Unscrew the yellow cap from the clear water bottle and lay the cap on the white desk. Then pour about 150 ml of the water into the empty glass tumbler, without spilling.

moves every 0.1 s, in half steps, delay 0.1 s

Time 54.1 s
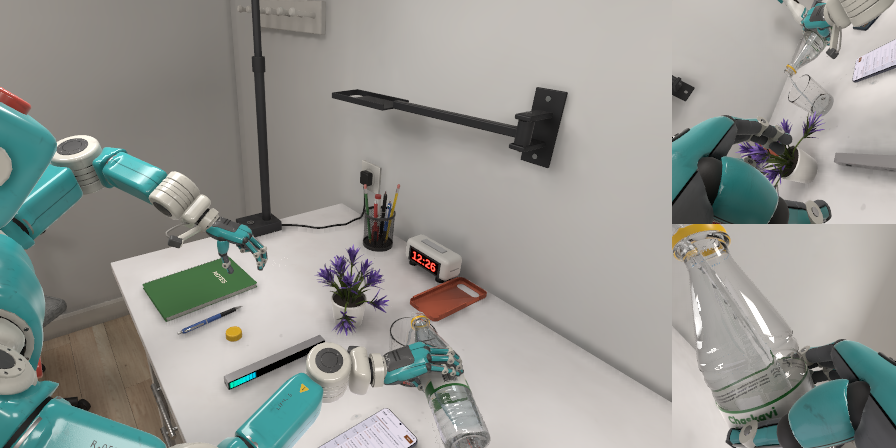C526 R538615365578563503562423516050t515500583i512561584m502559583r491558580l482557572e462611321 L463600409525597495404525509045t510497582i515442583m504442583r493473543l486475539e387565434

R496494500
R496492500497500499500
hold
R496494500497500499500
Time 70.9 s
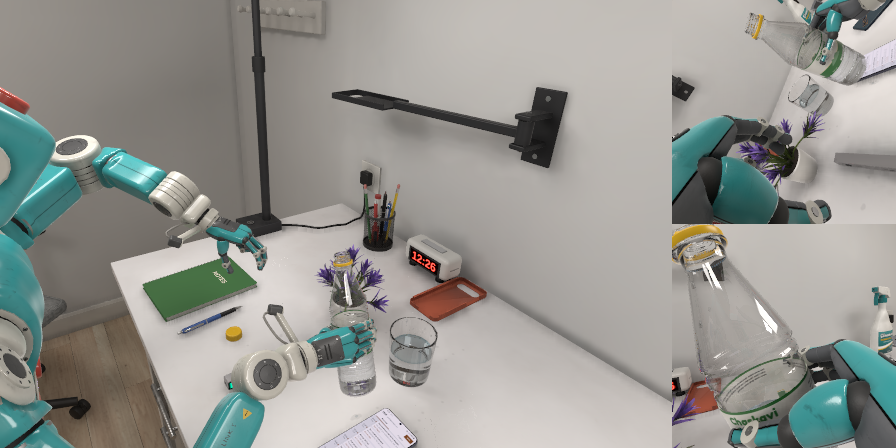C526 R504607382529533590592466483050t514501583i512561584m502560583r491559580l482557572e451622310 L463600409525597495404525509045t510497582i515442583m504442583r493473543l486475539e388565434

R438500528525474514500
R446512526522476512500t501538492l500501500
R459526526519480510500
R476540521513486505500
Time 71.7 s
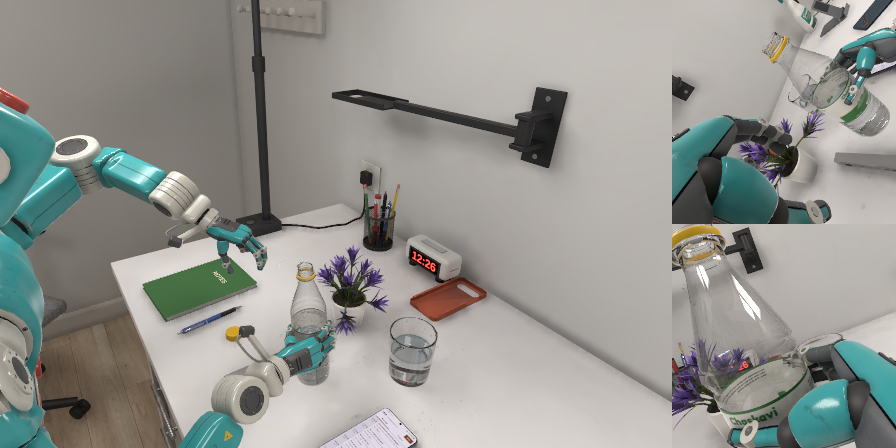C526 R492617390507516598598478497050t514500583i512561584m502559583r492559580l482557572e443629313 L463600409525597495404525509045t510497582i515442583m504442583r493473543l486475539e388565434

hold
hold
hold
hold
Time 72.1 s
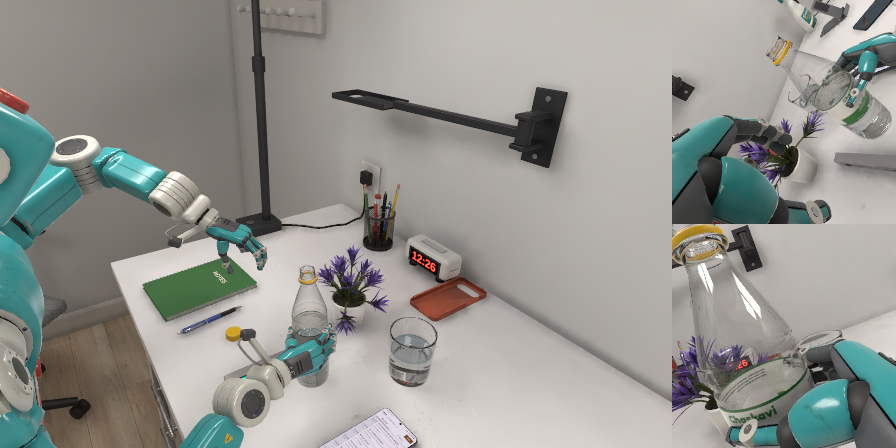C526 R492618390507516598598478496050t516501583i512561584m502559583r491558580l482556572e442629313 L463600409525597495404525509045t510497582i515442583m504442583r493473543l486475539e388565434

hold
R502498499
hold
hold
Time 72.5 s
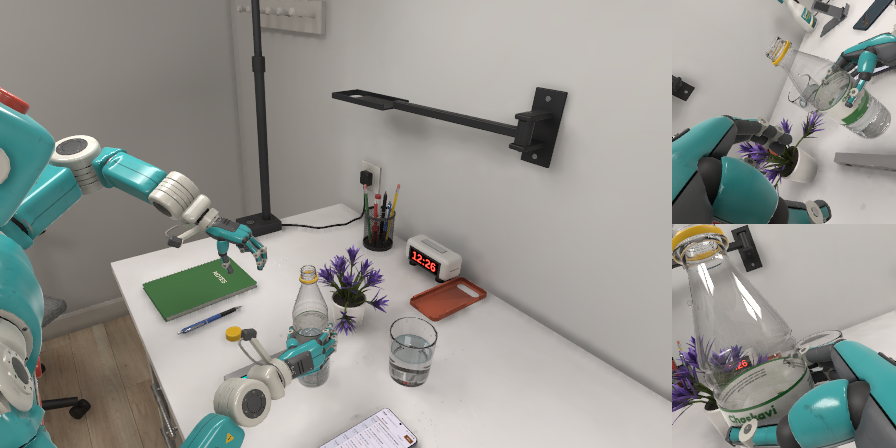C526 R492618390507516598597478496050t516501583i512561584m502559583r491558580l482556572e443629313 L463600409525597495404525509045t510497582i515442583m504442583r493473543l486475539e388565434

hold
hold
R497504499503500501500
R497508499505498502500
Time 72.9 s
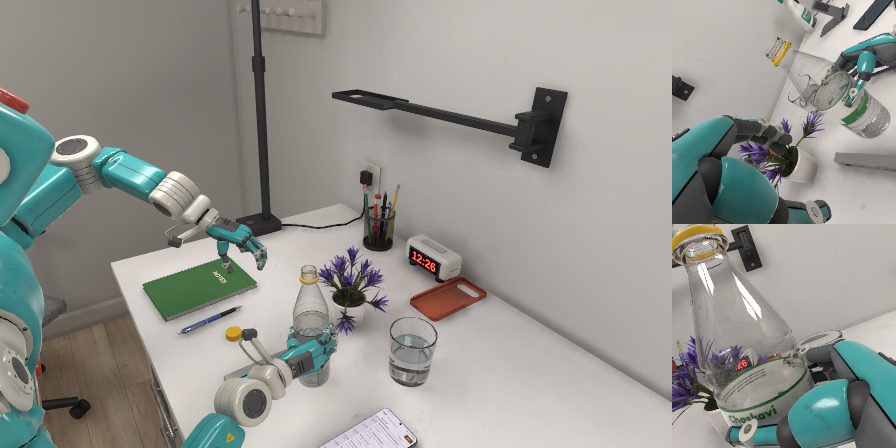C526 R492619390507516599598478496050t516501583i512561584m502559583r491558580l482556572e442629313 L463600409525597495404525509045t510497582i515442583m504442583r493473543l486475539e388565434

R497508499505498502500
R498506496
R498506496503500501500
R497506499
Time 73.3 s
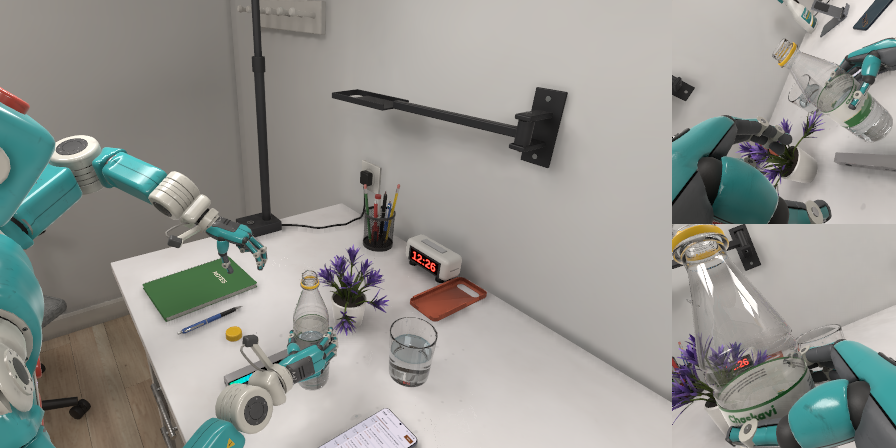C526 R492621390506513599598480497050t516501583i512561584m502559583r491558580l482556572e441630314 L463600409525597495404525509045t510497582i515442583m504442583r493473543l486475539e388565434

R497508499
R497498499
Rt498537492i500481500l500501500
R499496498
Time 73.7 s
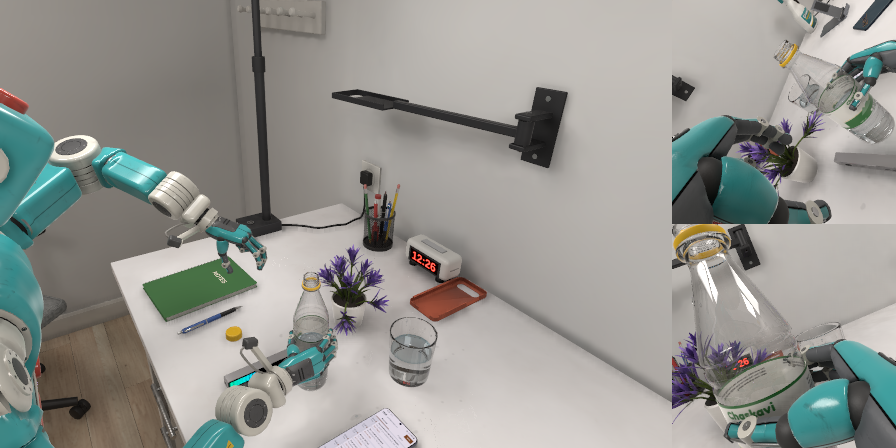C526 R492621390506513599598480497050t517501583i512562584m502560583r491558580l482557572e441630314 L463600409525597495404525509045t510497582i515442583m504442583r493473543l486475539e388565434

hold
Rt497538492l500499500
hold
Rt498536493i501483501
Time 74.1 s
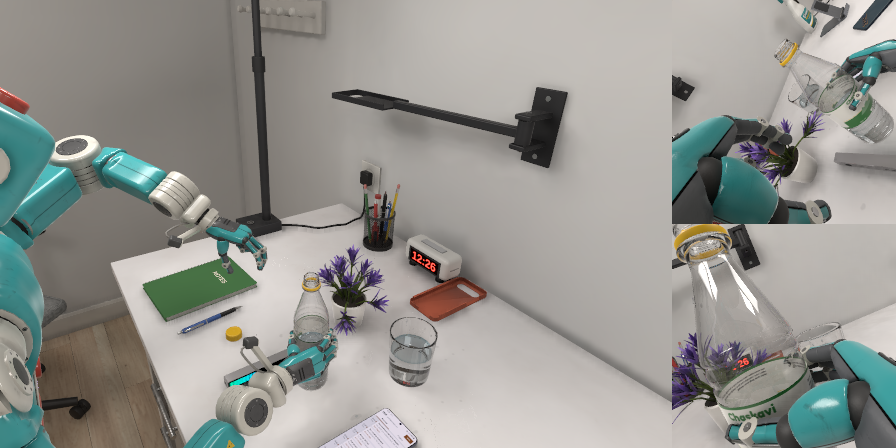C526 R492621390506513599598480497049t516501583i512562584m502560583r491558580l482556572e441630314 L463600409525597495404525509045t510497582i515442583m504442583r493473543l486475539e388565434

Rt499518500i500492501m500494500r500498500
Rt501500500i500500501m500501500r500501500l500501500
Rt501498500i500502500m500502500r500502500l500503500
Rt501497500i500503499m500504500r500504500l500505499
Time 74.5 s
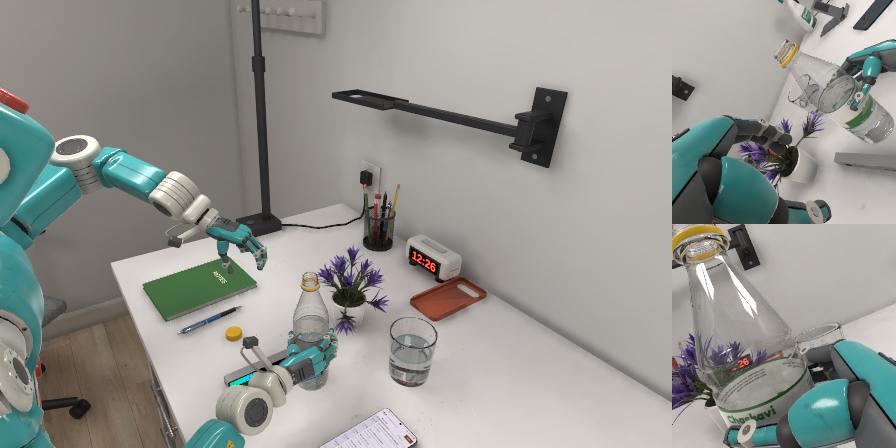C526 R492621390506513599598480497055t516498583i512565583m502561583r491560580l482558572e441630314 L463600409525597495404525509045t510497582i515442583m504442583r493473543l486475539e388565434

Rt499492498i500511495m500516496r500515497l500512494
Rt498482491i501522486m501524489r500525490l498523483
Rt494477482i502524483m501519491r501521491
Rt495485488i502516487m500512491r501512493
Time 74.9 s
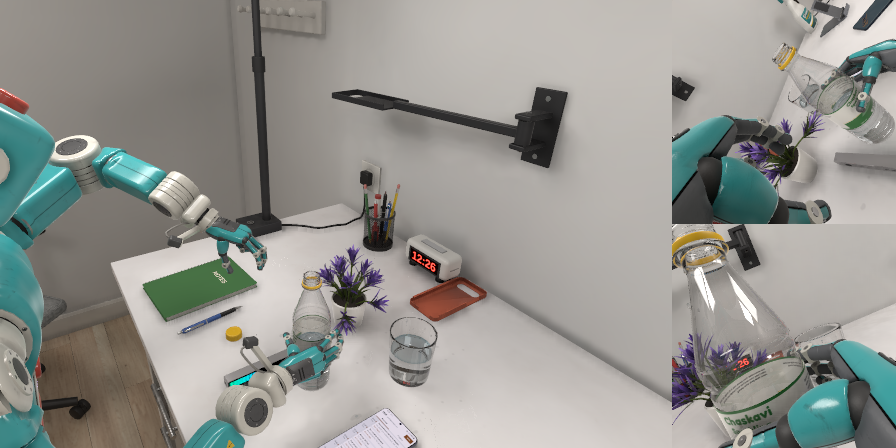C526 R492621390506513599598480497063t515481576i512584575m503582576r491581574l481577561e441630314 L463600409525597495404525509045t510497582i515442583m504442583r493473543l486475539e388565434

Rt496495495i501504496m500505496r501506496
Ri501498501r500503497
R499498492
R496494480
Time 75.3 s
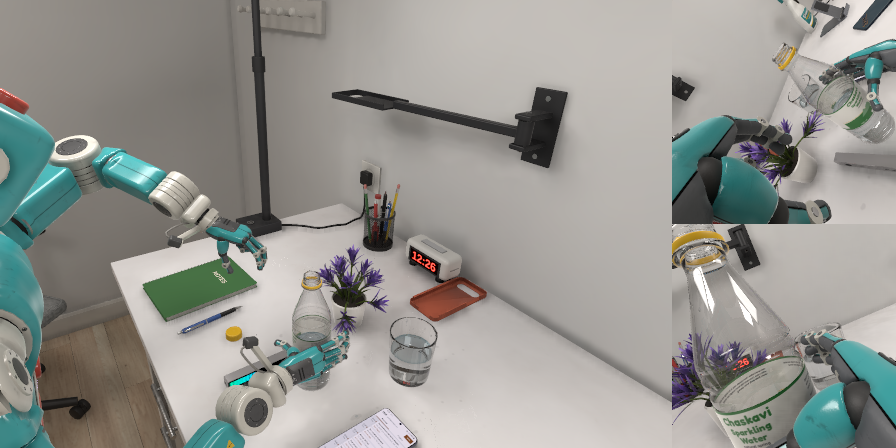C526 R492621390506513599598480497063t511476570i514587570m503587572r492587570l480582556e441630314 L463600409525597495404525509045t510497582i515442583m504442583r493473543l486475539e388565434

R496488465
R496484452
R494478444
R494468438
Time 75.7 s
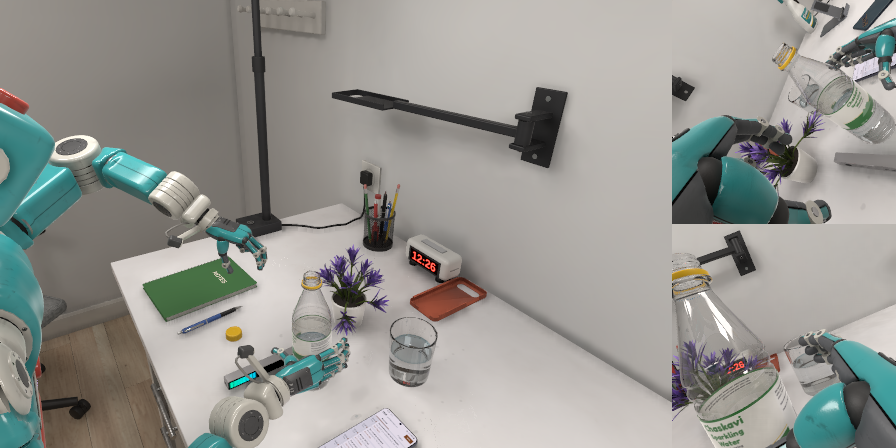C526 R492618380506513599598480497063t510476571i514586571m503587572r492587569l480582556e441628304 L463600409525597495404525509045t510497582i515442583m504442583r493473543l486475539e388565434

R494456438
R494448442
R495450450
R495454461
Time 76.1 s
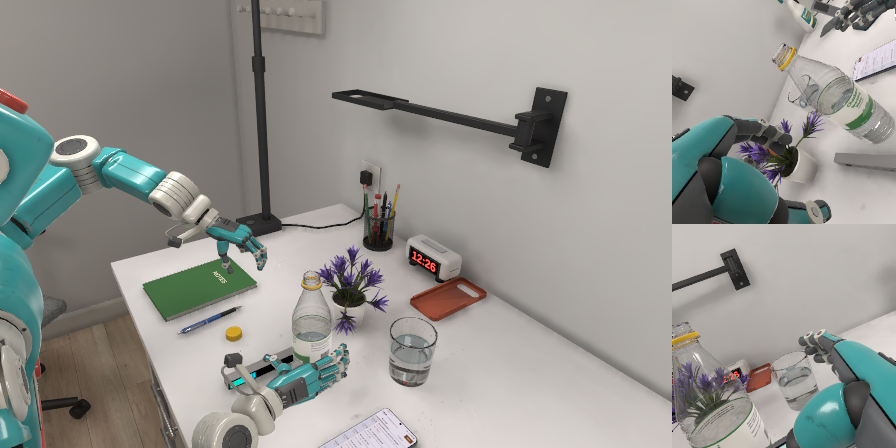C526 R491609369506513599598480497063t510476571i514586571m503587572r492587569l480582556e441622294 L463600409525597495404525509045t510497582i515442583m504442583r493473543l486475539e388565434

R495462472
R497474482
R498486490
hold
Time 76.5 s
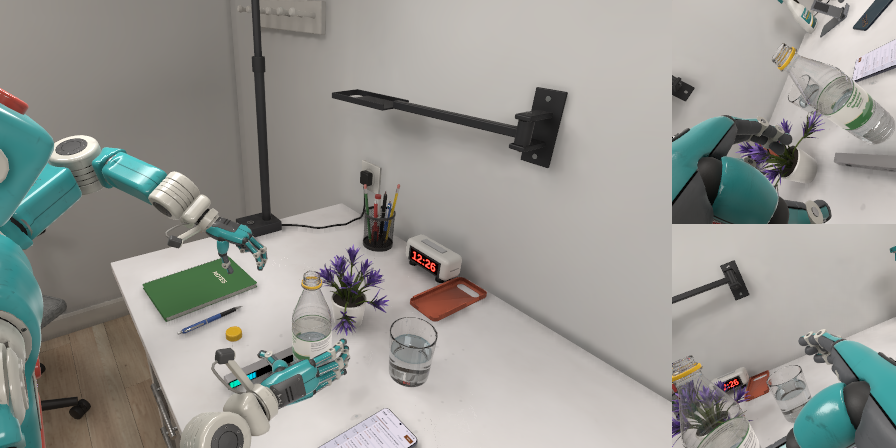C526 R491602364506513599598480497063t510476571i514586571m503587572r492587569l480582556e442616287 L463600409525597495404525509045t510497582i515442583m504442583r493473543l486475539e388565434

hold
hold
hold
hold
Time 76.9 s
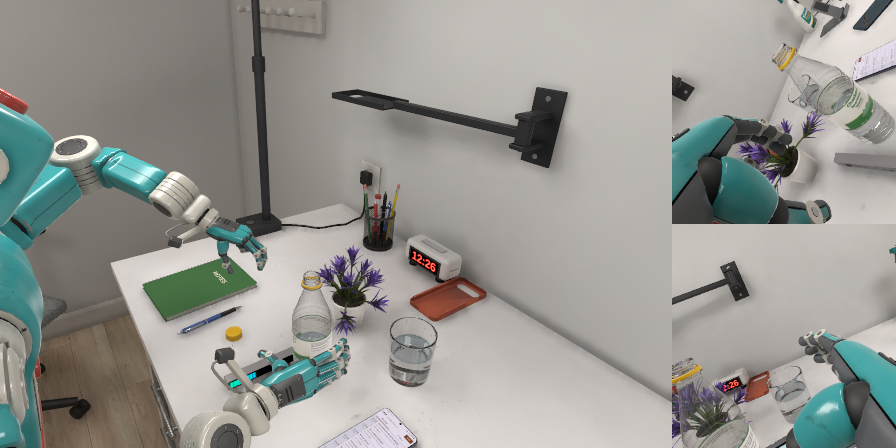C526 R491602364506513599598480497063t510476571i514586571m503587572r492587569l480582556e442616287 L463600409525597495404525509045t510497582i515442583m504442583r493473543l486475539e388565434

R496500500
hold
hold
hold
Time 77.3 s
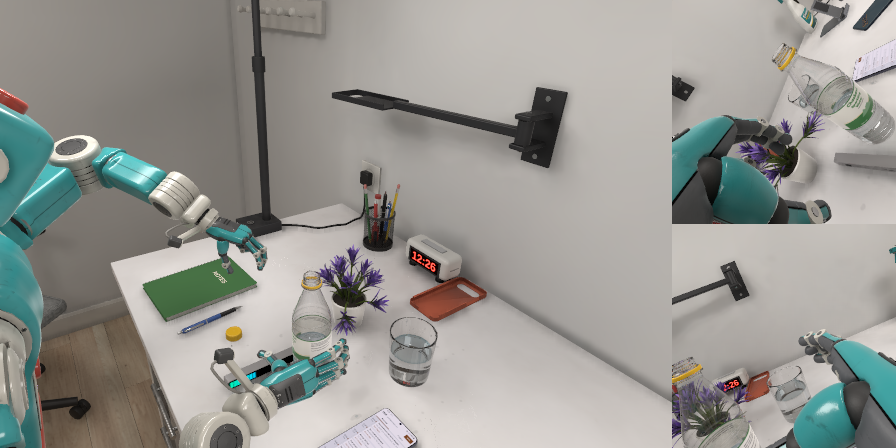C526 R490602364506513599598480497063t510476571i514586571m503587572r492587569l480582556e442616287 L463600409525597495404525509045t510497582i515442583m504442583r493473543l486475539e388565434

hold
hold
hold
hold
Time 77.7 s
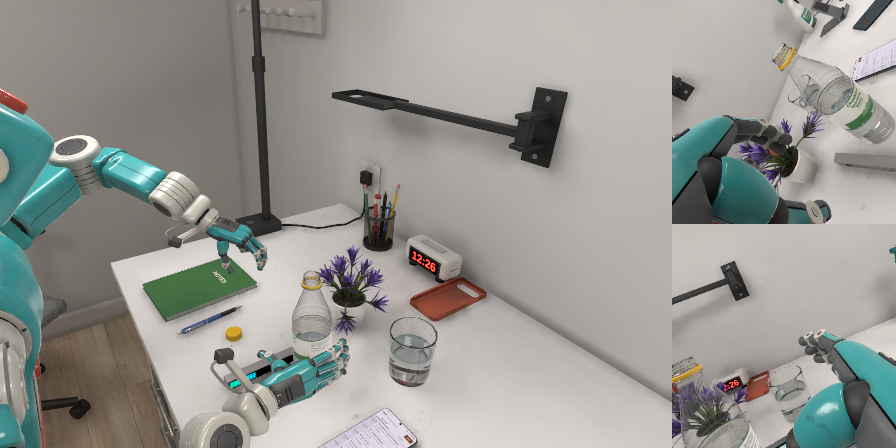C526 R490602364506513599598480497063t510476571i514586571m503587572r492587569l480582556e442616287 L463600409525597495404525509045t510497582i515442583m504442583r493473543l486475539e388565434

hold
hold
hold
hold
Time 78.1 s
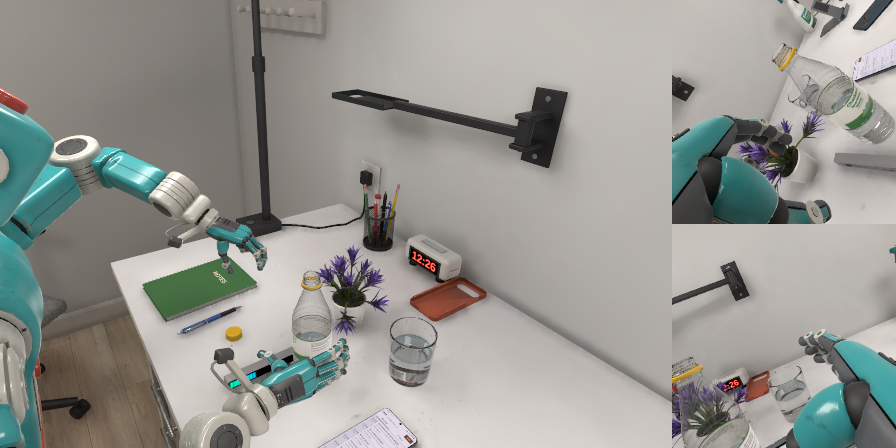C526 R490602364506513599598480497063t510476571i514586571m503587572r492587569l480582556e442616287 L463600409525597495404525509045t510497582i515442583m504442583r493473543l486475539e388565434

hold
hold
hold
hold
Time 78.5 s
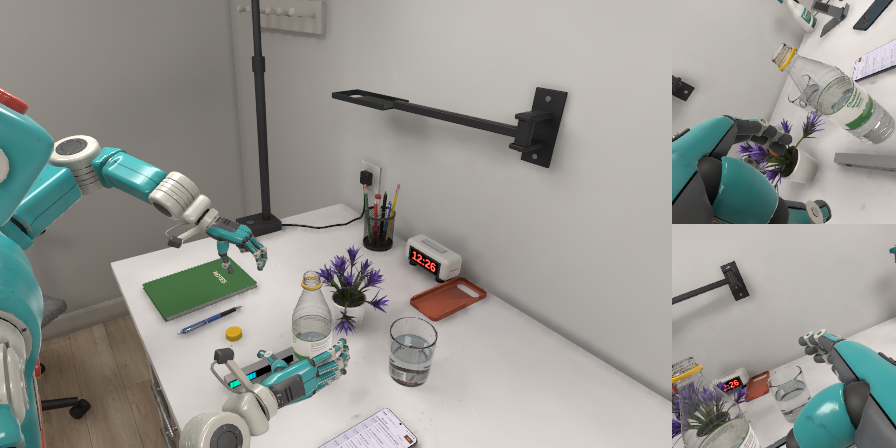C526 R490602364506513599598480497063t510476571i514586571m503587572r492587569l480582556e442616287 L463600409525597495404525509045t510497582i515442583m504442583r493473543l486475539e388565434

done
